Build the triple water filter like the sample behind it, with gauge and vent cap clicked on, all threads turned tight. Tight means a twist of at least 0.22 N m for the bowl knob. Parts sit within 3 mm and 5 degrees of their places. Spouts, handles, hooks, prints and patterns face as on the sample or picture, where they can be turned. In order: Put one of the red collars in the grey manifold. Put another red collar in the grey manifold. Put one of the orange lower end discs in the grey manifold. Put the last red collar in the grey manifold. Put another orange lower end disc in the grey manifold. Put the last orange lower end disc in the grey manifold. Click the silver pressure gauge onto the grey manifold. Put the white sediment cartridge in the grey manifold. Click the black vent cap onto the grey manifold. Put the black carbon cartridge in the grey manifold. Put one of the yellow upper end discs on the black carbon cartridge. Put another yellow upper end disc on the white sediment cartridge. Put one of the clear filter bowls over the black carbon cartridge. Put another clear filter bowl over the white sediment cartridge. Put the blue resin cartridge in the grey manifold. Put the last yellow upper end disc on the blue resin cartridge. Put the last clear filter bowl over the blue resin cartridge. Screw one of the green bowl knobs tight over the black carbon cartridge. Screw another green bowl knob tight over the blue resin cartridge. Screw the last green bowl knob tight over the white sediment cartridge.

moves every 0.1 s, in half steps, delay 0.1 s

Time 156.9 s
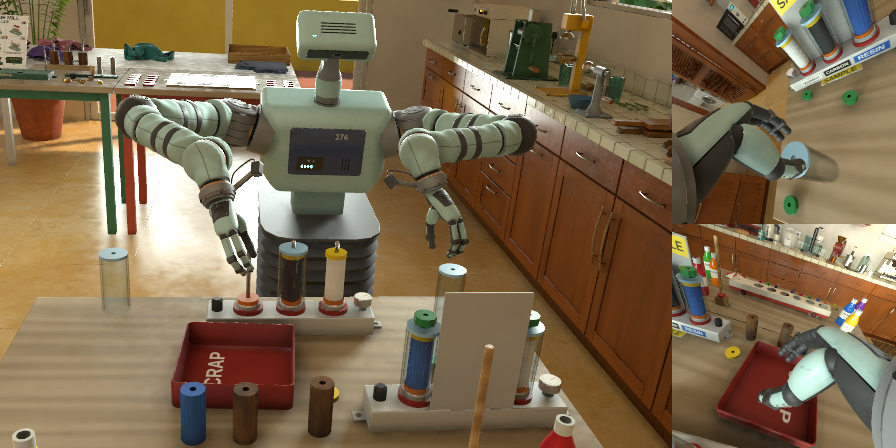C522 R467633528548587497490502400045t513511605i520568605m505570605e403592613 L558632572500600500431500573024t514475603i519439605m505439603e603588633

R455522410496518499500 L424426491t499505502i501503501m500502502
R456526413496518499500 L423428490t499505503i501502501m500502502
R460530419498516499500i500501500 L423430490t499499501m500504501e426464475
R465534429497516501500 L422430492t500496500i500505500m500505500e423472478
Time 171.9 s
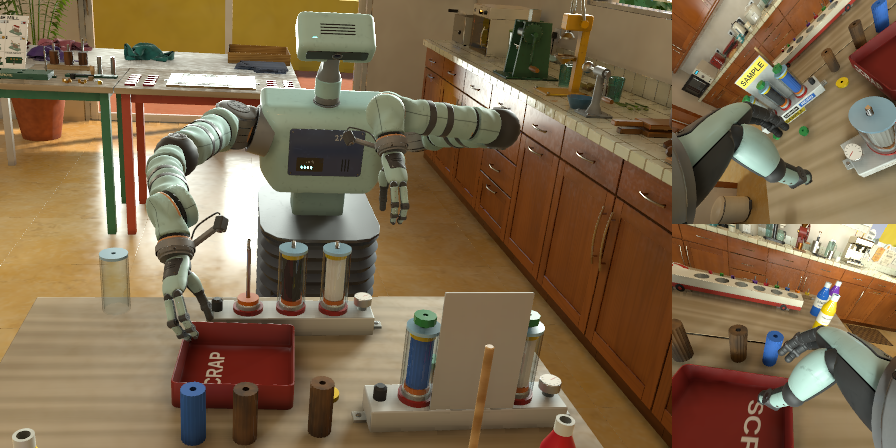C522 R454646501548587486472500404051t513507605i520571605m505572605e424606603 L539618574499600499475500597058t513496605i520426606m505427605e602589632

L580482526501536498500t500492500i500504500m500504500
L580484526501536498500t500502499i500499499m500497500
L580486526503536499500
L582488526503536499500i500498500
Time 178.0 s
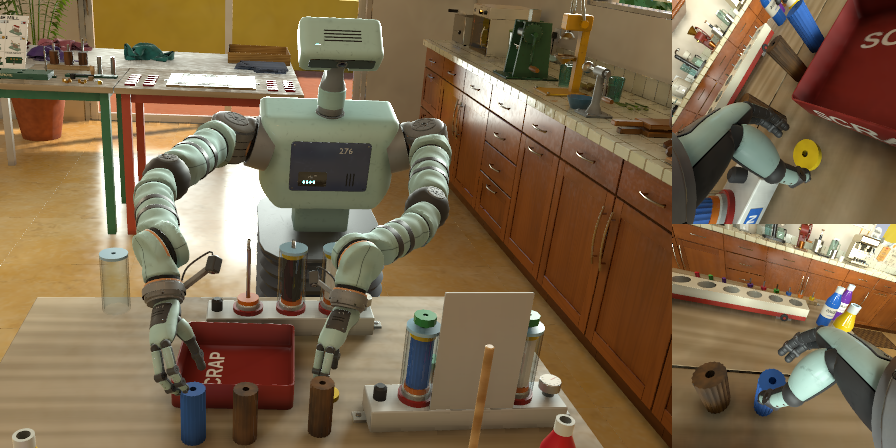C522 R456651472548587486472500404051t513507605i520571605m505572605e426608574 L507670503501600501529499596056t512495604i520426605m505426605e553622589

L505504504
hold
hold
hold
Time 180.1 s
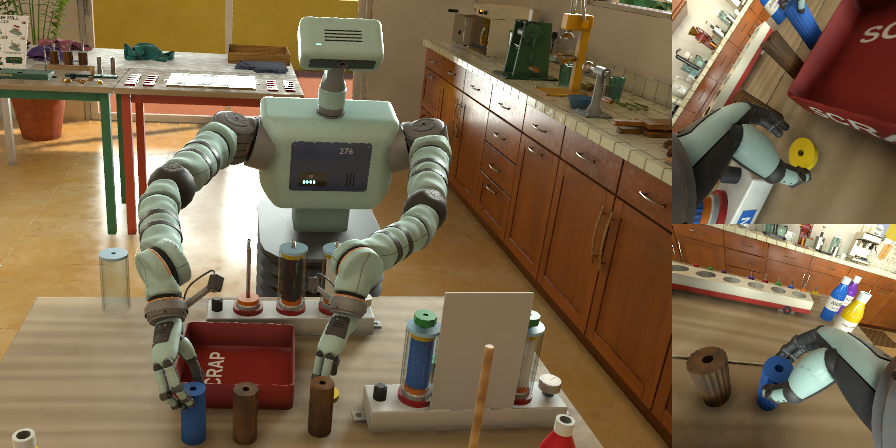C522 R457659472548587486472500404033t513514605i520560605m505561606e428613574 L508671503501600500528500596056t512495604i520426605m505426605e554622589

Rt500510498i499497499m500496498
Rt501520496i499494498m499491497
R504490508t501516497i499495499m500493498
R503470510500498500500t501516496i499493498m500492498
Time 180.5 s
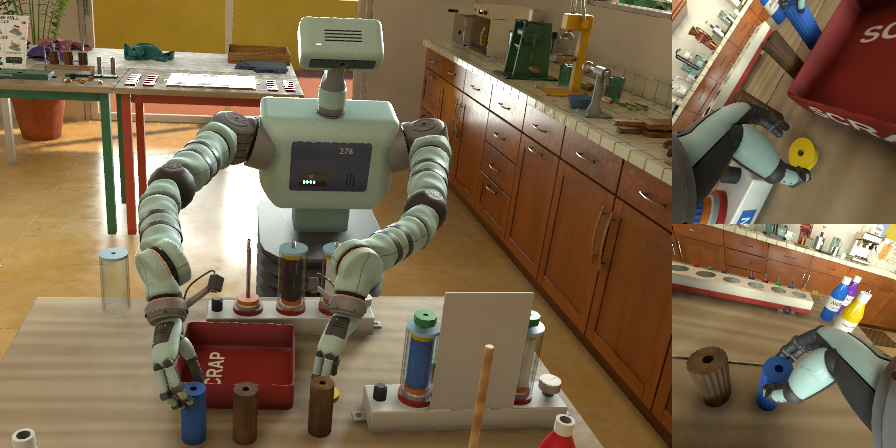C522 R457659472548587486472500404031t513516604i520559605m505561605e428613574 L508671503501600500528500596056t512495604i520426605m505426605e554622589

R503448516500492500500t501516496i499492498
R506430536498484499500
R509422557498478499500
R509422572500476500500t502518496i499491498m500490497e434456529
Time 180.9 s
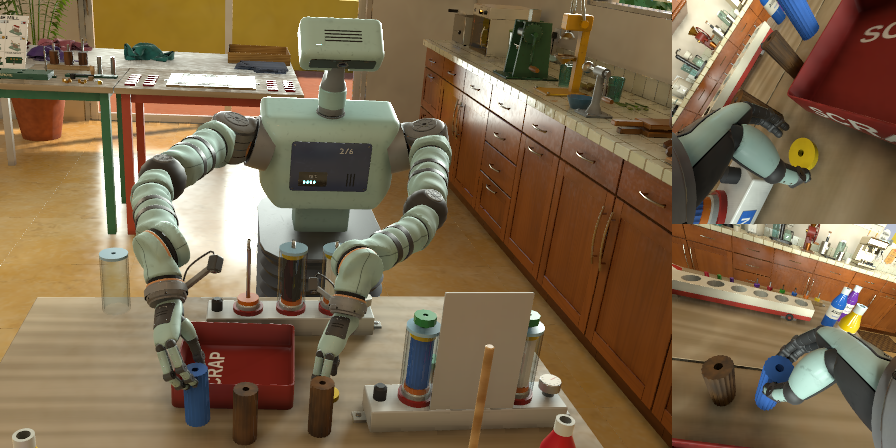C522 R457648477549587489480500402030t513517604i520559605m505561605e417605577 L508671503501600500528500596056t512495604i520426605m505426605e554622589

R511428579502474501500t502521495i499489498m500489497e441458531
R512434581502472501500t502523494i499488497m499488496
R513438584501472498500
R513442586501474498500
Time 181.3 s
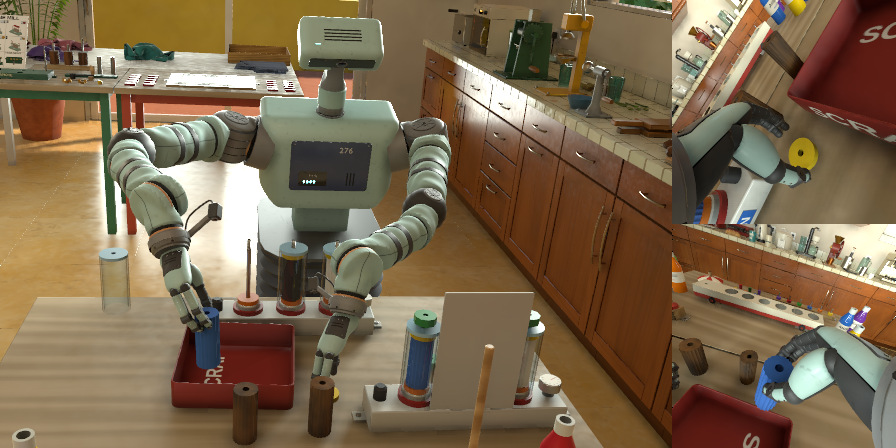C522 R459633494550587499499499400030t513517604i520559605m505560605e402597586 L508671503501600500528500596056t512495604i520426605m505426605e554622589

R513444586502474501500
R514446588502474501500
R515448591501474498500
R515450591501472498500
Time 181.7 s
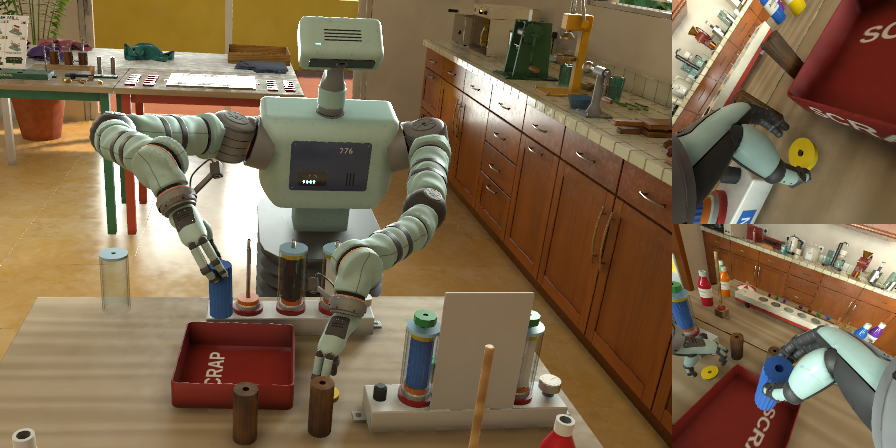C522 R462622513549587508518499402030t513517604i520558605m504559605e393592595 L508671503501600500528500596056t512495604i520426605m505426605e554622589

R515452591502472501500
R515454591502474501500
R516458594503474499500e481478533
R516460594503472499500
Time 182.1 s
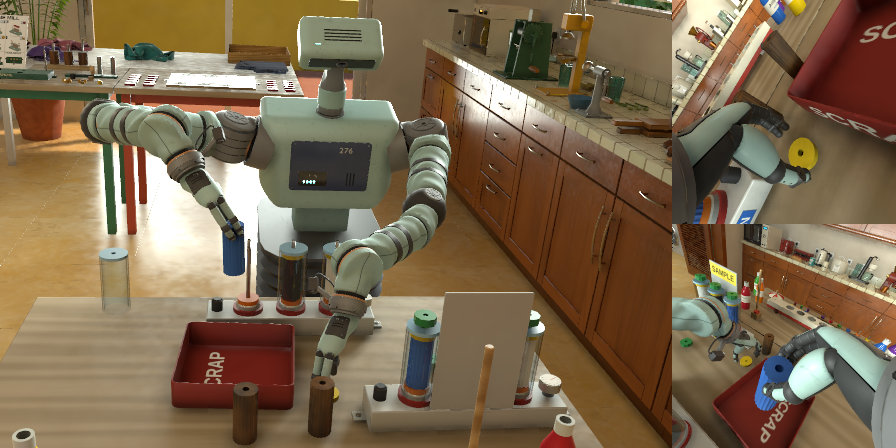C522 R464612533546587518537499407030t513517604i520558605m504559605e387587604 L508671503501600500528500596056t512495604i520426605m505426605e554622589

R516464594502474501500
R515476591502476501500
R513488584501476498500
R509506555501482498500
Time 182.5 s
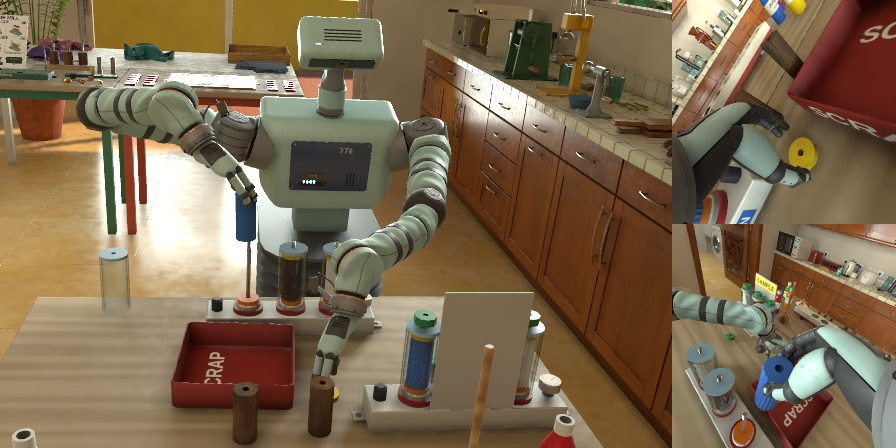C522 R467607554542587526553500415030t513517604i520558605m504559605e382584612 L508671503501600500528500596056t512495604i520426605m505426605e554622589

R506520524
R504516508502496501500
R501504503502498501500
hold
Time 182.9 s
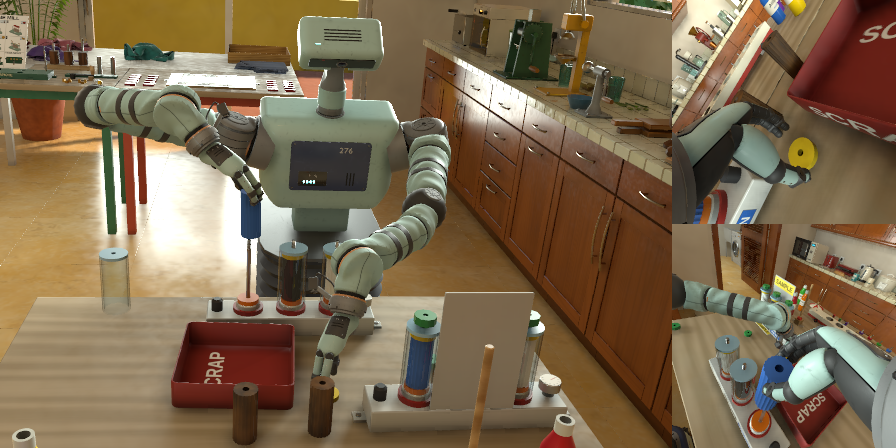C522 R467610559540587529559500419030t513517604i520558605m504559605e381585613 L508671503501600500528500596056t512495604i520426605m505426605e554622589

hold
hold
hold
R502496501
R503496499
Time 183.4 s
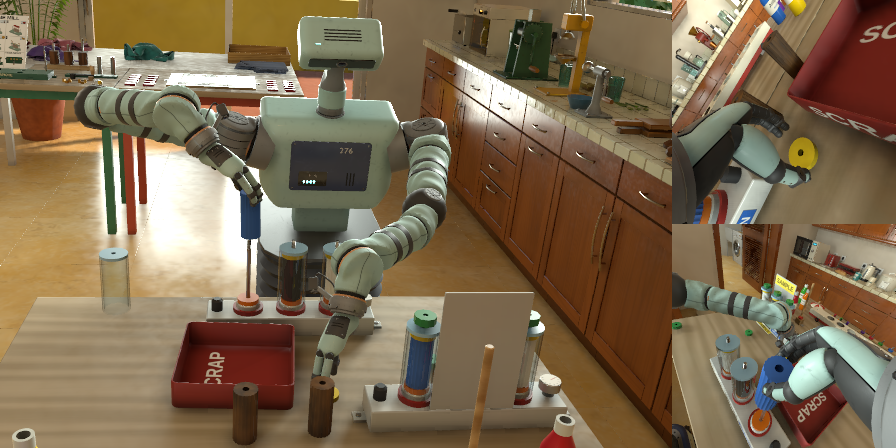C522 R467610558540587529559500419030t513517604i520558605m504559605e382585613 L508671503501600500528500596056t512495604i520426605m505426605e554622589

hold
hold
R501498503m501490497
hold
R501496503497500501500
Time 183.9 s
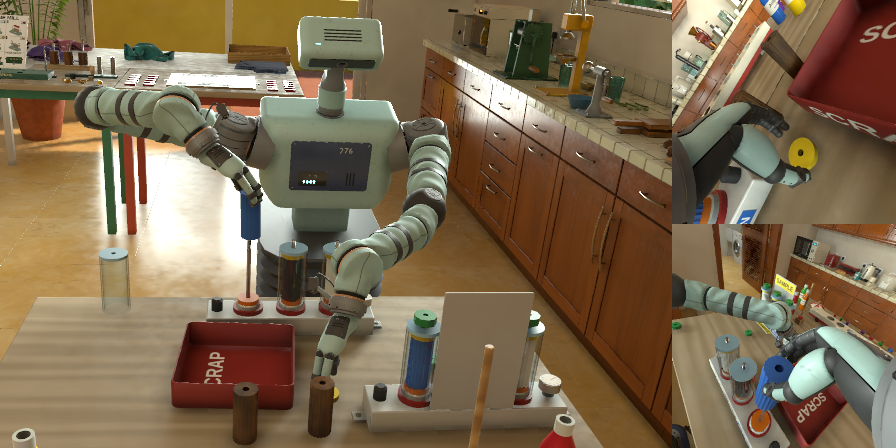C522 R467610558540587529559500419030t513517604i520558605m505560605e382585613 L508671503501600500528500596056t512495604i520426605m505426605e554622589

R501498503495500502500
R502500501494500504500
R502504501
R503506503
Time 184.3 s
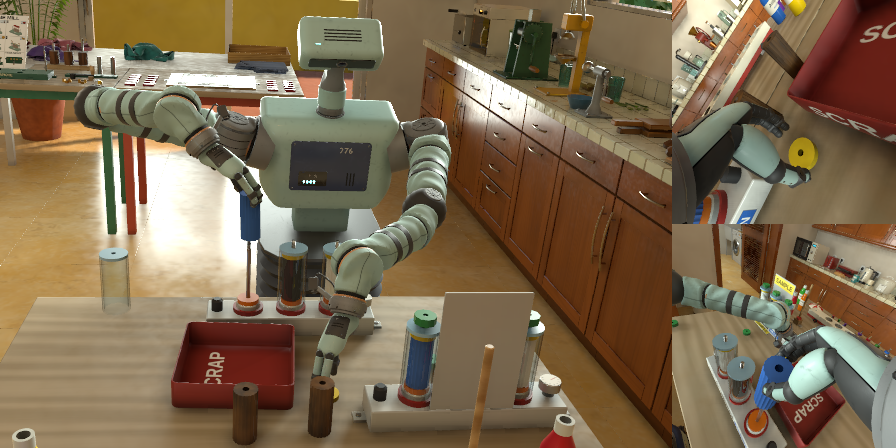C522 R467611558539588527559499419030t513517604i520558605m506560605e382585613 L508671503501600500528500596056t512495604i520426605m505426605e554622589

R503504503
R501504503
R501504503
R501502503
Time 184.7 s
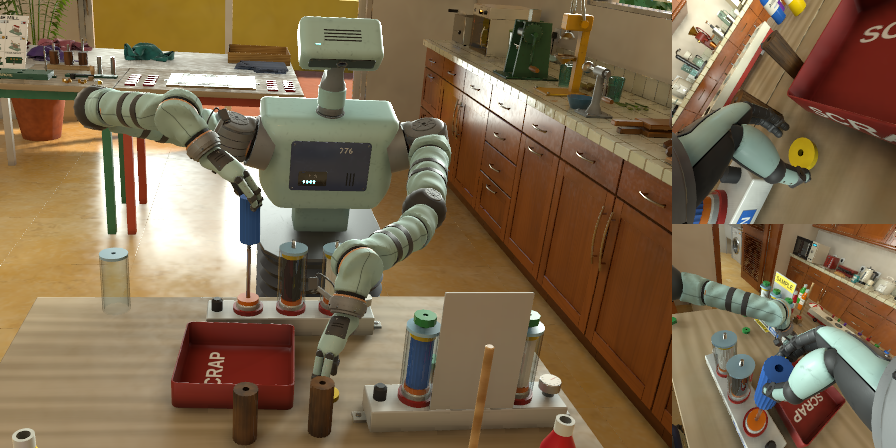C522 R467613558539588527559499419030t513517604i520558605m506560605e381586613 L508671503501600500528500596056t512495604i520426605m505426605e554622589

hold
R503498503
hold
hold
R501516503 L502508505
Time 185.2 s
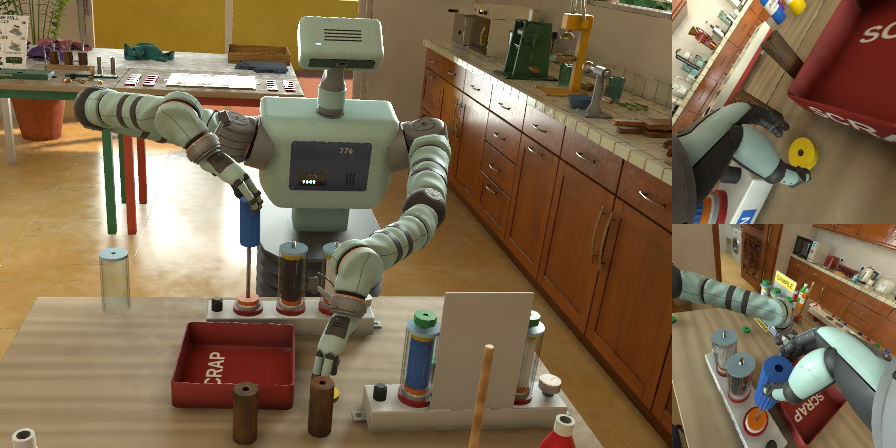C522 R467614558539588527559499419030t513517604i520558605m506560605e381586613 L508671503501600500528500596056t512495604i520426605m505426605e554622589

R501536503 L504520506t500497500i500502500m500503500
R501552503 L504524506t500495500i500504500m500505500
R501564503 L502520505t500495500i500504500
R501568503 L500508504t500495500i500505500m500505500
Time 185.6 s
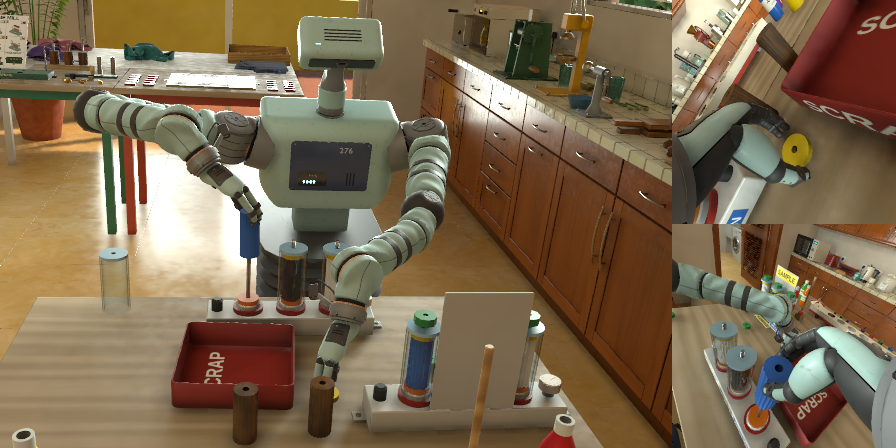C522 R467623558539588527559499419030t513517604i520558605m506560605e380589613 L508676504501600500528500596050t513492604i520429605m505430605e552625590

R503566503 Lt500495500i500505500m500505500
R501558503 Lm500505500
R501548503 Lt500496500i500505500m500505500
R502534501e504508491 Lt500496500i500505500m500505500
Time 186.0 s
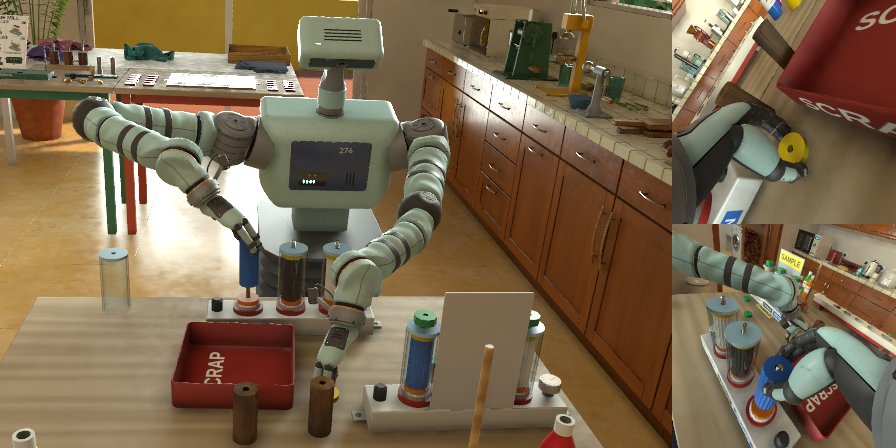C522 R467638558539588527559499419030t513517604i520558605m506560605e380593612 L508677504500600500528500596042t513488604i520432605m505435605e552624590

R502520501t502518496i498491498m499492498 Lt500496500i500505500m500504500
R503508503t500506499i499497499m500497499 L504500506t500501500i500505500m500499500
Rt500499500i500501500m500501500 Lt500501500i500506500m500499500
Rt500499500
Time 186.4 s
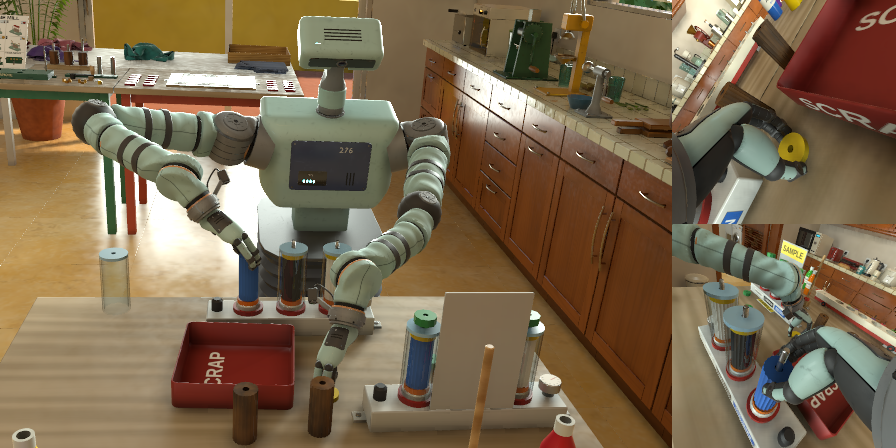C522 R467643558539588527559499419031t513516604i520559605m505560605e380593611 L508677504500600500528500596039t513487605i520435606m505437605e552624590

Rt500498500i500502500m500502500 Li500506500
Rt500498500i500502500m500502500 Li500507500
Rt500495500i500507500m500506500
Rt500492500i500511500m500509500 Li499508499
Rt500494500i500509500m500508500 Li499509499
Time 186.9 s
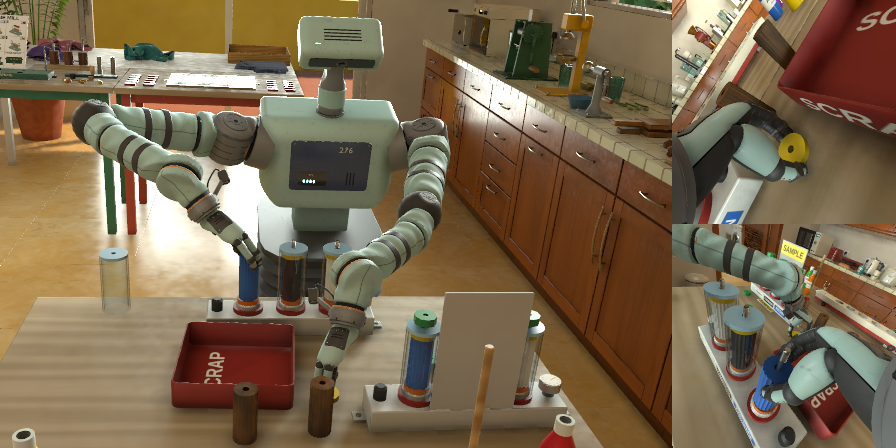C522 R467643558539588527559499419040t513511605i520564605m506565605e380593611 L508677503500600499528501596038t512488605i521438606m505437605e552624590

Lt501494500i499506499m500502500
Lt501484498i499509498m500507499
Lt502475494i498512496m500511496
Lt502474494i498514496
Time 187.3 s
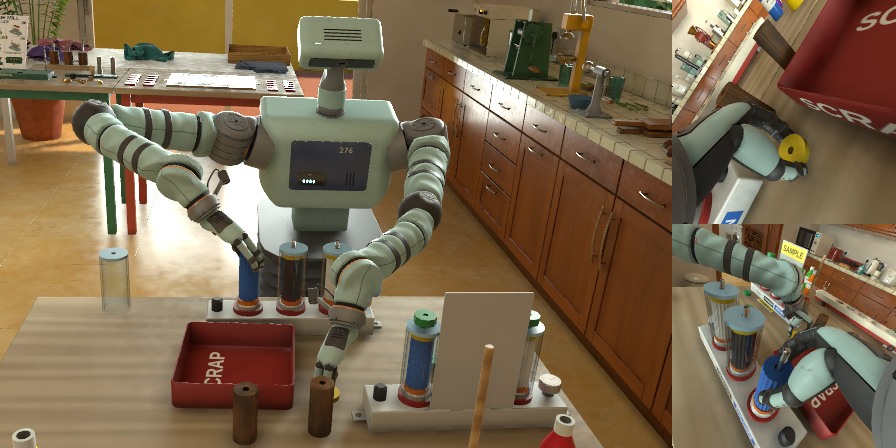C522 R467643558539588527559499419052t513507605i520571605m506571605e380593611 L508677503500600499528501596034t512486605i520440606m505439605e552624590

Lt502474493i498517495m500512496
L502496507t502475493
L498476510502502501500i498516496
L493450519500504500500t502478495i498514497m500510498
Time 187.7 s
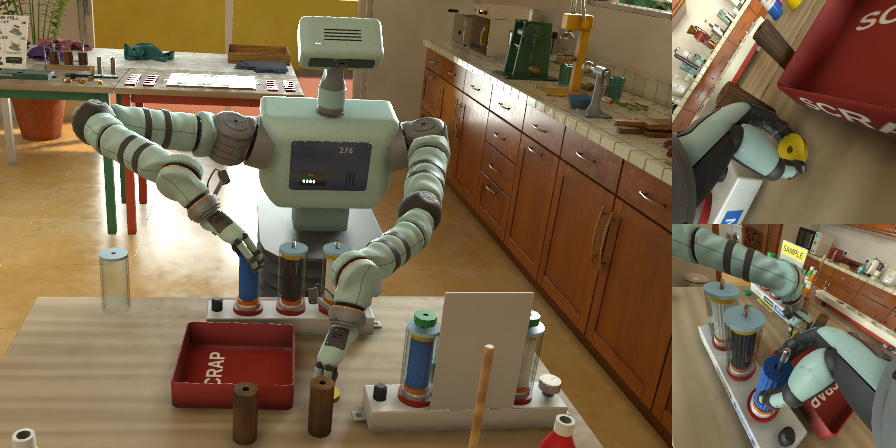C522 R467643558539588527559499419052t513507605i520571605m506571605e380593611 L508676504500600500529500596032t512485604i521441605m505440605e553624590

R501496503 L480430537500508500500t502482496i498511497m500507498
R501492503 L467422554500512500500t503480496i498512497m499508498
R501472503 L459422564500514500500t503478495i497513497m499510497e528478493
R493452502499500502500t500498500i500503500m500503500 L455424569502514501500t503475493i497514496m499511496
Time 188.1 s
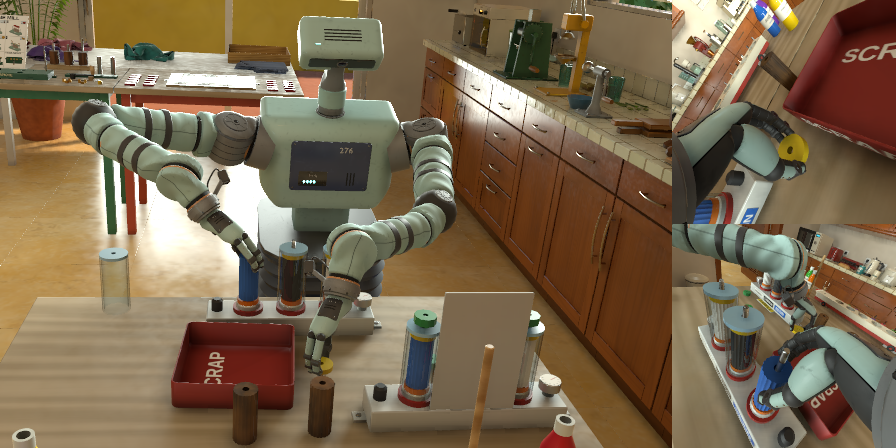C522 R467641558539588527559499419052t513507605i520571605m506571605e380592612 L502662512500600499535501594033t512486605i521442606m505440605e562621588

R457454501495496509500t500492500i500508500m500508500 L455428569502514501500t503474493i497515496
R422464503491490514500t500492500i500509500m500509500 L453430570502514501500
R404476511490488515500 L450432571502514501500
R399484518487490517500t500497500 L452434572502514501500
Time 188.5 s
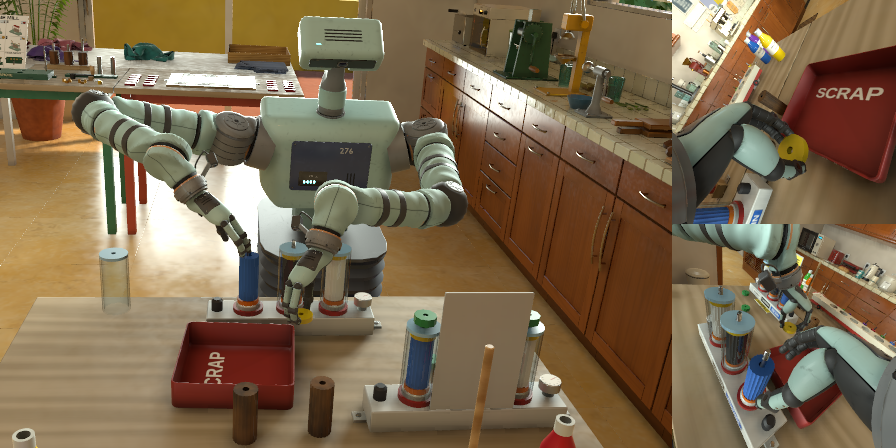C522 R455633558531592524562499422066t513500605i520579605m506579605e377587622 L491646527500600499545500589032t512485605i520442606m505440605e563615587

R400490522487490517500 L451436574502514501500
R401494525487488517500 L451438574502514501500
R401498525487488517500 L451440574500514500500
R399502524487490517500 L449444575500514500500
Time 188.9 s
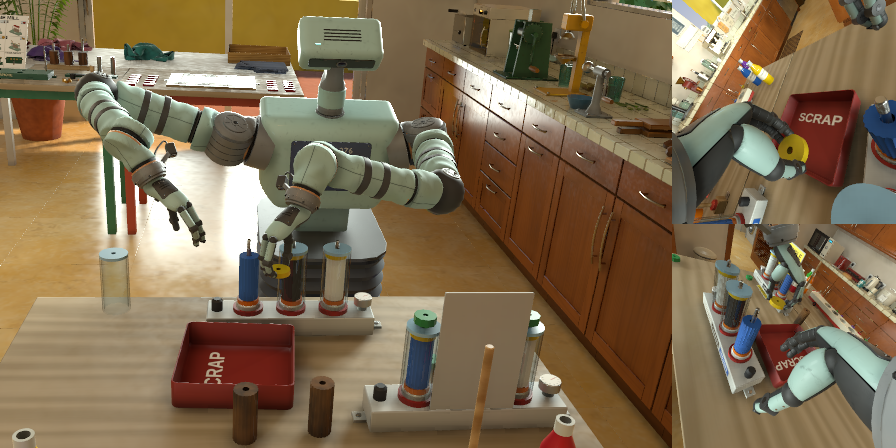C522 R432632562518597516569499427070t513498605i520581605m506581605e375580638 L480633542500600500554500584032t512485605i520442606m505440605e559608587

R400508527485490516500e502488552 L449454575502514501500t503476494i498514496m500509497
R402514527485488516500 L453468570502512501500t503474493i498515496m500510497
R408520528487488517500 L470494546502508501500
R423528524488492515500 L488516521500504500500
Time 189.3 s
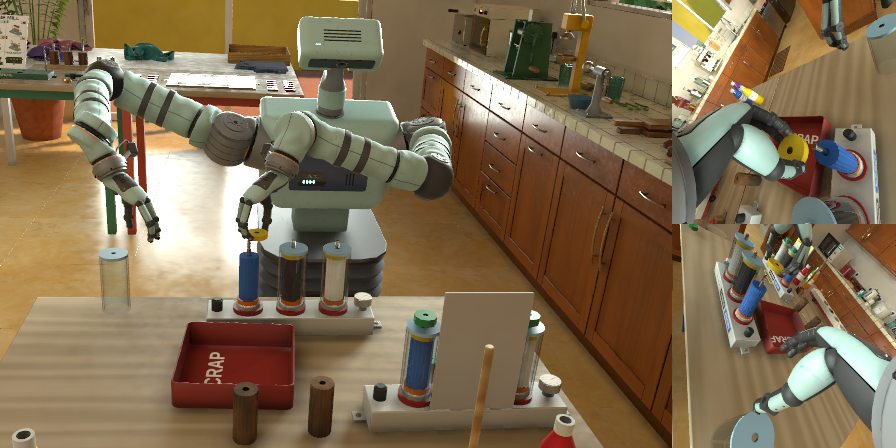C522 R409635567507600506575499434070t513498605i520581605m506581605e376577650 L469625557500600500562500579032t512485605i520442606m505440605e554603587

R454534515492494510500 L499516508500502500500t503477494i498513496m500509497
R482534508495496507500 L503504503t502482496i498511497m500507498
R494520504
hold
